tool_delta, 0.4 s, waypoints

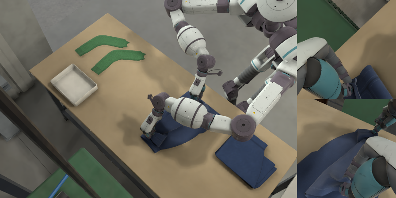R 274 1577 864, 15 98 -15, -68 -1 -73, 0, tips 22 47 152, 25 68 154, 9 56 79. L -20 1603 649, 16 98 -15, 68 1 73, 0, tips 20 -47 152, 25 -67 154, 9 -55 79. Base. Camera 1677, -2 88 48, 100 2 0

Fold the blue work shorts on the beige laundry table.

R491498458501473500500t503531486i506470485m500499500 L506498476500527500500t505467486i506533483m500501500 B500500500
